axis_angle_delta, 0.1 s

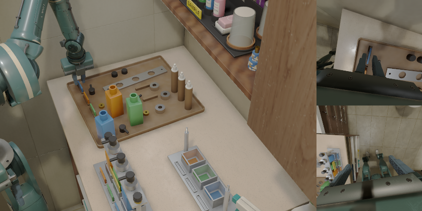R 416 -10 354, 0 0 -100, 0 -100 0, 110. L -189 507 52, -20 5 -98, 23 97 0, 18. Base. Camera 989 -34 1063, -58 46 -67, 63 78 -2

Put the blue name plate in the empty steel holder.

right position: 0.0 0.0 -0.1; rotation: -0.57 0.72 -0.41 0.1
left position: 0.1 0.1 -1.2; rotation: -0.38 0.79 0.49 0.1
